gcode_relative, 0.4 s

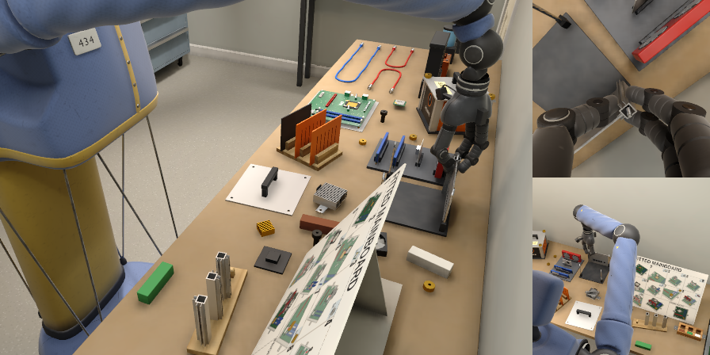R 916 191 101, 4 4 -100, 71 70 6, 4, tips 0 -13 176, 15 14 178, -15 13 177. Base. Camera 837 -772 662, -30 76 -57, 93 37 1

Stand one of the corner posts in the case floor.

G91 G1 X0.1 Y0.1 Z-2.1 A0.0 B0.0 C0.0 S7.9
M100 (thumb) 0.0 -12.0 4.1
M100 (index) 0.0 10.5 3.2
M100 (middle) 0.0 11.1 3.8
